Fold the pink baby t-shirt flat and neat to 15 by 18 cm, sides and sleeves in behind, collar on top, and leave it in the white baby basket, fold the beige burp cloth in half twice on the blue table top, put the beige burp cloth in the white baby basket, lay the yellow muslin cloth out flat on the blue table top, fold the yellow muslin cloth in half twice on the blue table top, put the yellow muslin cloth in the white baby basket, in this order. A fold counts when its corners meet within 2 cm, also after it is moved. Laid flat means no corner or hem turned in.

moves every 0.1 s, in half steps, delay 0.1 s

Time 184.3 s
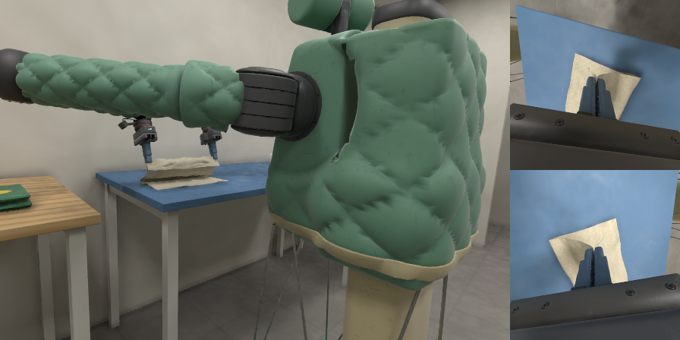C508 R458539580524594476566466433002e566455612 L402539523524594475434534567002e373478410

L505500497
hold
hold
hold
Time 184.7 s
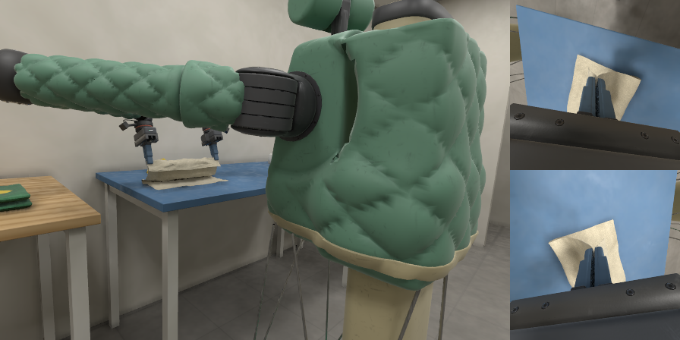C508 R458540579524594476566466433002e566455612 L403540522524594475434534567002e373478410

hold
R496494506 L496492506
R490490516 L489488514
R482484526e473506495 L479484526
R474480534e468504493 L472482535
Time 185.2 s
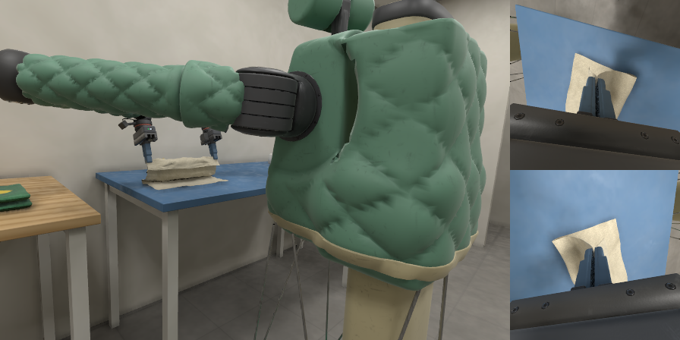C508 R455538582524594476566466433002e565455611 L400538525524594475434534567002e374478413

R470478539e465506492 L468478540
R470480539e461510492 L468478540
R471482536e461512492 L469480537
R473486533e461512492 L473486533
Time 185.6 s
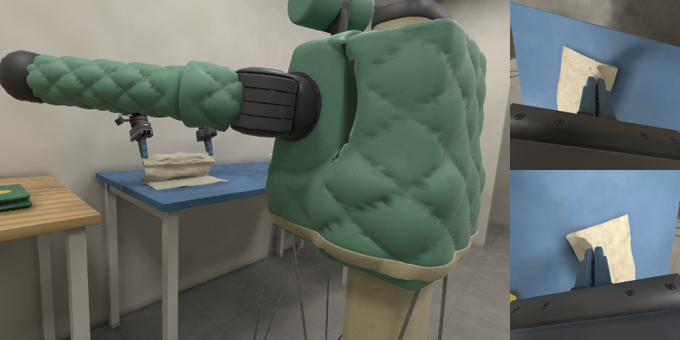C508 R447534592524594475565465433002e559455610 L392534535524594475434535567002e375476421

R479494526e463516493 L477494526
R483500519e466518494 L482500522
R484506518e466520494 L484506517
R485508516e466520494 L486508513
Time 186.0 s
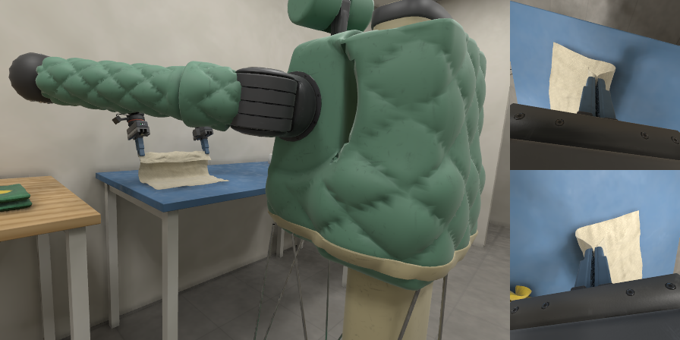C508 R443535596524594475565466433002e555456609 L387535539524594475434534567002e376476425

R490510511 L490510511
R494510507 L496510506
R504510498 L504510498
R511508490 L511508490
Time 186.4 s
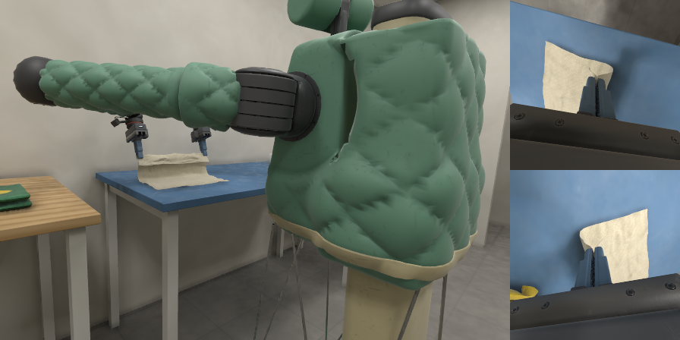C508 R442538597524594476566466433002e554457609 L386538540524594475434534567002e376477427

R518506482 L518506482
R523508478 L523506478
R526510475e504510503 L525508477
R526510476e504508503 L525510477
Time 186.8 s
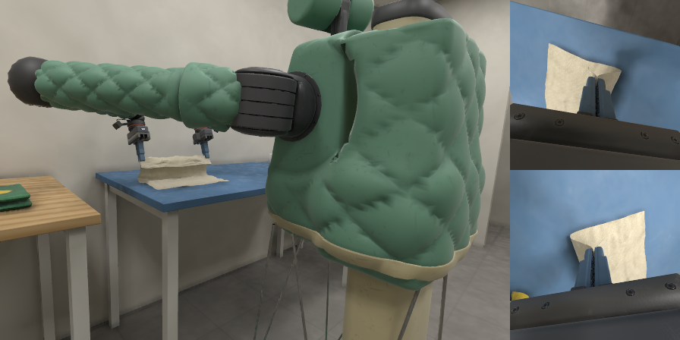C508 R447540592524594476566466433002e557458610 L391540536524594476434534567002e375479423

R525510477e502512504 L524512475
R523514478e502516504 L523514478
R523516478e502516504 L523516478
R523516478e500520504 L523516478
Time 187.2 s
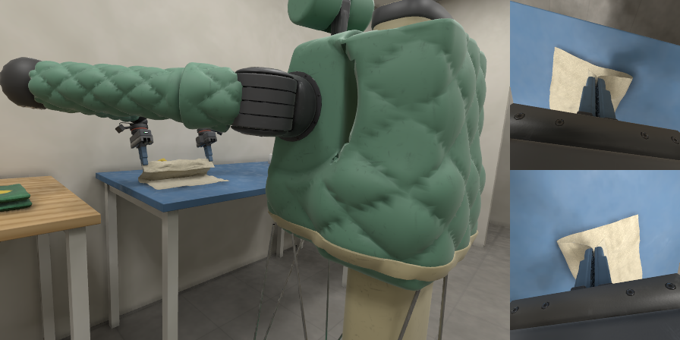C508 R451544588524594476566466433002e561458611 L395544531524594475434534567002e374480419

R522516481e497518504 L521514479
R520518482e499514503 L521516479
R519516480 L520516482
R518516482 L518516482
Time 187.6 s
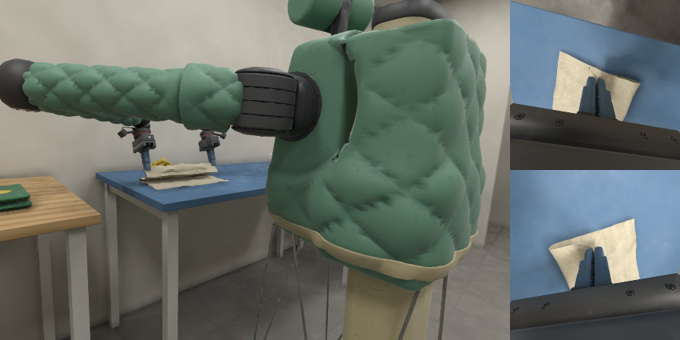C508 R455548583524594476566466433002e563459612 L400548527524594475434534567002e374482415

R517516485 L517516485
R515514486 L515516486
R514514487 L514514487e501506506
R515514489e494512501 L512514488
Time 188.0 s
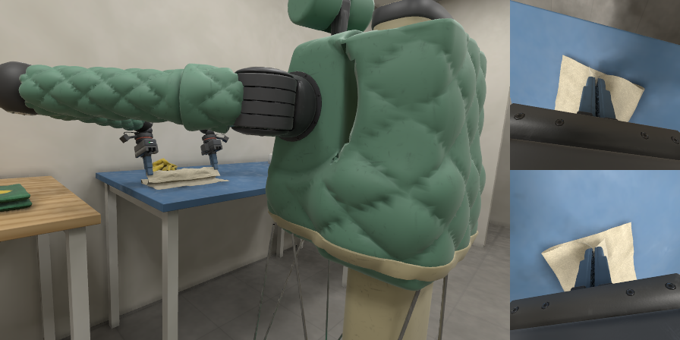C508 R458552581524594476566466433002e565461613 L402552524524594475434534567002e373483413

R513516490 L511514490
R511516490 L513516490
R511518490 L510518489
R509514491 L507514492
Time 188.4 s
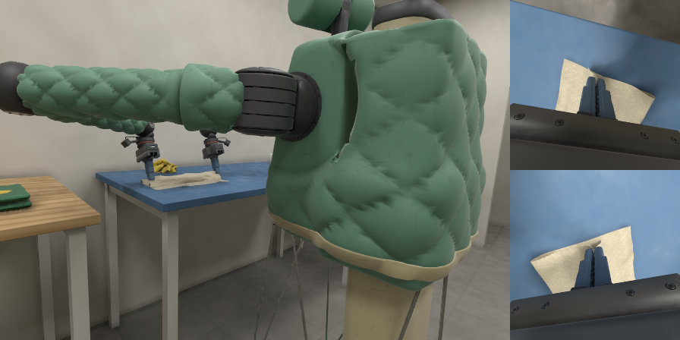C508 R460556579524594476566466433002e566462613 L404556522524594475434534567002e373485411

R507512492 L508510494
R506508495 L506506495
hold
hold
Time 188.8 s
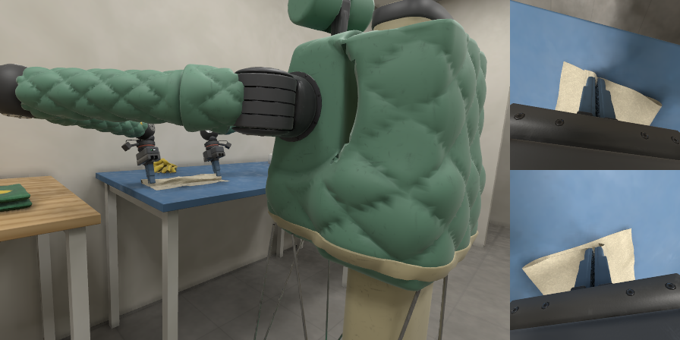C508 R461558578524594476566466433002e566464613 L405558521524594475434534567002e373486411

L502498499
R503498501
hold
R503492501496500497500 L503492501496500495500
R503484501489500492500 L503486501491500491500
R501478502484500485500e469514495 L501478502485500487500
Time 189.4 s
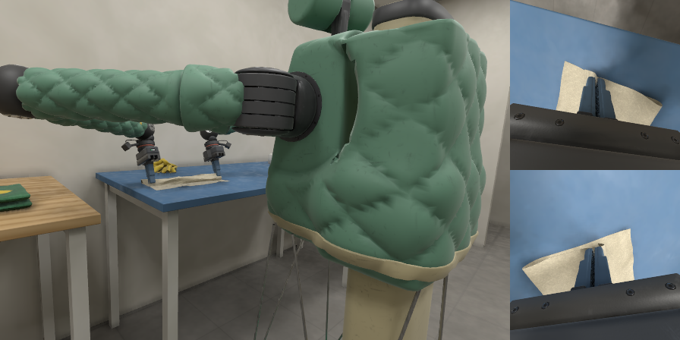C508 R461557578527592472564461434002e565465614 L405557521527592473436539566002e373486412

R503474501482498482500e463512493 L500472500481500483500
R503470501479500479500e462520494 L499470503479500479500
R504472503479500479500e462524494 L499470503479500479500
R502478504482500482500e463522493 L499476503481500483500
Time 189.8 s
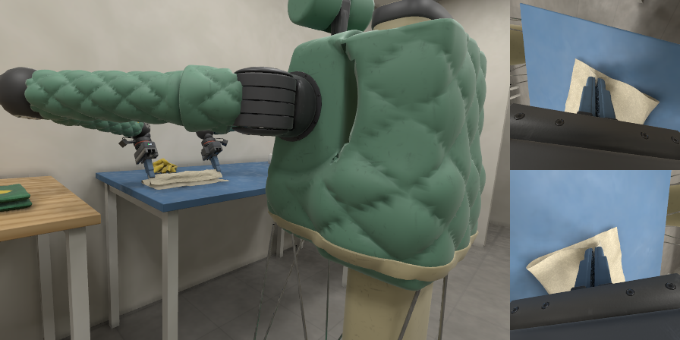C508 R461552579540582459558443441002e560466613 L404552522540582459442557559002e374486419

R501482502487500486500e468518493 L501482502485500487500
R501492502491500491500 L501492502491500491500
R503502501496500495500 L499502503496502495500e507498530
R501512502496500497500 L498512501e506492531
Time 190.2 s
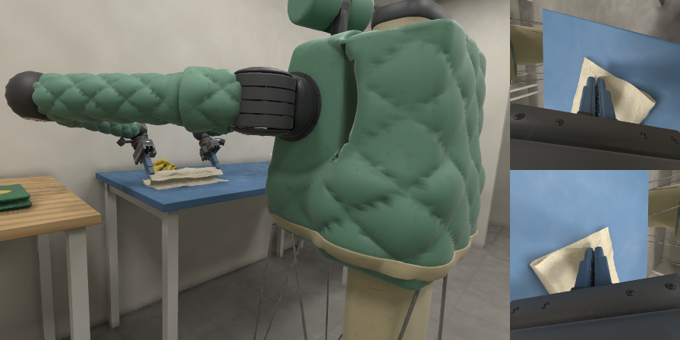C508 R461550579546576453553435446002e557468612 L404551523546575453448566554003e375486423

R500516504 L497514504497500499500e506494526
R497516504499500498500 L497516504e505508524
R497516504 L497514504e505512524
R496512506 L495512504
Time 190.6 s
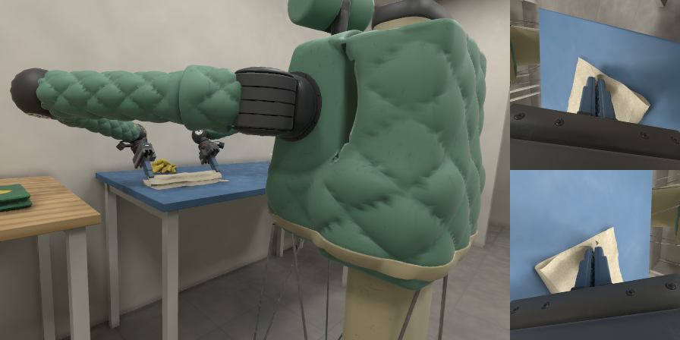C508 R460554580547574452552433447002e555471612 L403554524547574452448567553003e375485426

R496510506 L495510504501500502500
R496512506504500503500 L495512504502500504500
R496512506 L496510506504500503500
R498508505502500504500 L498508505
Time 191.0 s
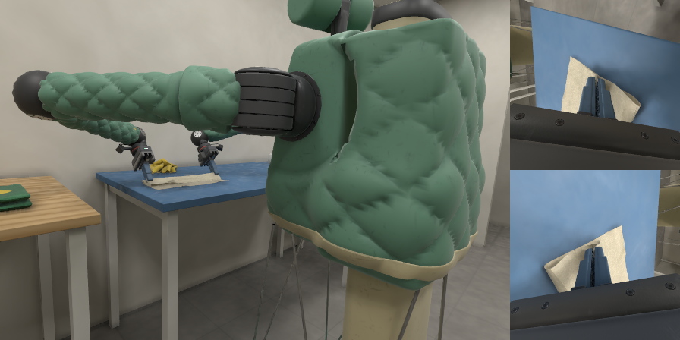C508 R458557582546576453553435446002e554472611 L402557525546576453447565554003e375486427

R499504503 L497504504501500502500
R501500502
L502498499501500502500
hold
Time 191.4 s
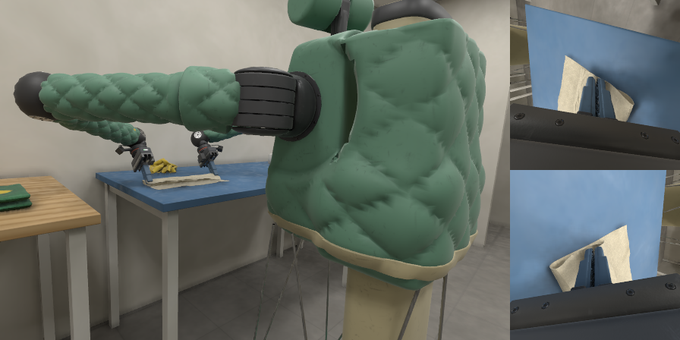C508 R458558582545576453553435446002e554473612 L401558526545576454446564554003e375486427

hold
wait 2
R496488506503498501500 L495488504
R489476514 L488476512501500502500
R483464524503500501500e471494490 L480462523
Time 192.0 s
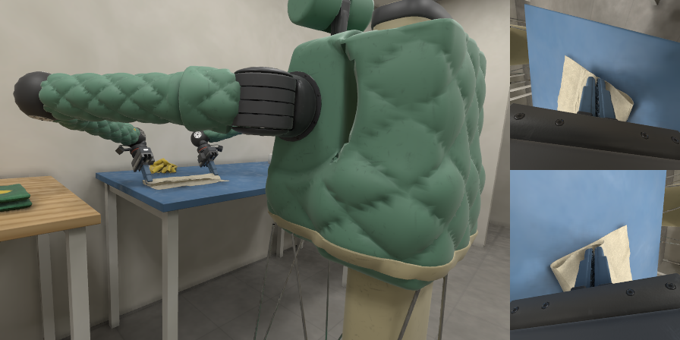C508 R457557583545577454554436445002e553472611 L400557526545577454446564555003e376485428

R476456529504500503500e470490488 L474454530504500503500
R473452531e467492487 L471452532
R476456529504500503500e470494488 L474456528502502504500
R478462528e468498489 L476462525502502504500e516474543
